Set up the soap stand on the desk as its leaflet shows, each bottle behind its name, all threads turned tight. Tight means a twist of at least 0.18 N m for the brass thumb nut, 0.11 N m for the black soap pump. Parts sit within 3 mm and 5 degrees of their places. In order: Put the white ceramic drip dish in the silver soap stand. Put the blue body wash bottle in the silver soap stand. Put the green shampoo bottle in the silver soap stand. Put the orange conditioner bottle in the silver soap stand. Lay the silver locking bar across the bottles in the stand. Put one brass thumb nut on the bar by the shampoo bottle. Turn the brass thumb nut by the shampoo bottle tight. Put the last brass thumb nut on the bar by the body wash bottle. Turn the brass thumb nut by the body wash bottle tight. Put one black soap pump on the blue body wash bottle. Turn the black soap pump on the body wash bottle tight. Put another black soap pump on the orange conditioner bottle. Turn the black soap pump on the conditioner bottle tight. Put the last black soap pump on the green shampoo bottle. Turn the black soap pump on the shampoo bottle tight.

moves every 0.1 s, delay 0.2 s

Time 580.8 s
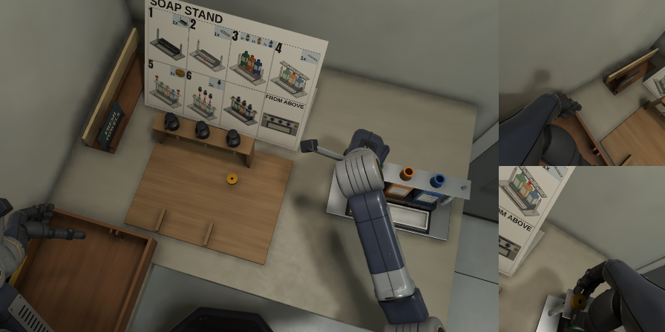C570 R553733337499600500562500578019t514529624i524563625m506563625r490541557l478541552e566705246 L406719299559575530576461447096t515512623i521394624m504394625r487393622l472396602e431720219

R499499500499555499500e475486546
R499499499499550499500t503509498i499496499m500496499r500501500
R499499499499529499500t501503500i500499500m500499500r500500501
R499499499499504499500t500499500i500501500m500501500
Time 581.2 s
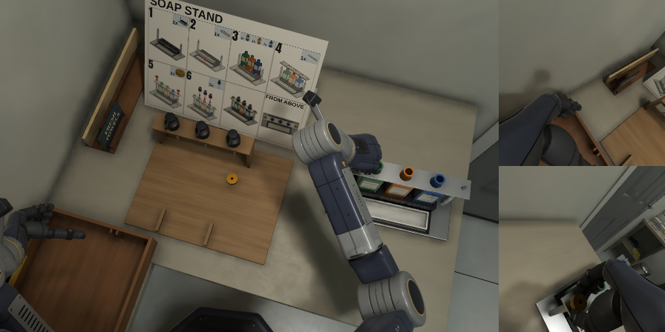C570 R553733337500600501600500510019t514529624i524563625m506563625r490542556l478542551e556701264 L406720299559575530576461447096t515512623i521394624m504394625r487393622l472396602e431720219

R500499499499476500500t501498500i500502500m500502500r500499500
R500500499499455500500t501496500i500503500m500503500e523511467
R500500498500447500500i500504500
R500500498500446500500e524509459
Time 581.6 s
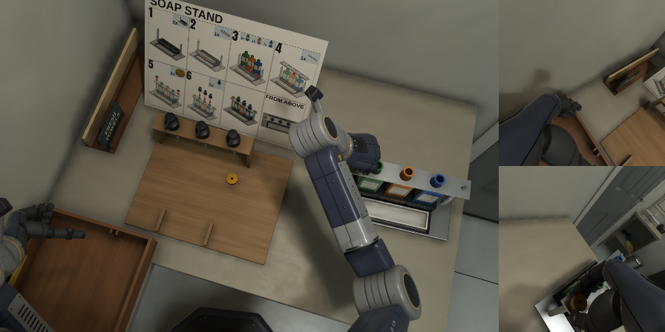C570 R553733337500600500593500537024t514526624i524565626m506566625r490541557l478542551e560703258 L406719299559575530576461447096t515512623i521394624m504394625r487393622l472396602e431720219

R499500499500446500500m500502500r500500503l500500502
R499500499500446500500r500499504l501498505
R500499499500446500500t501500500l501496505e524490477
R501499499500448500500r500500505l501498505
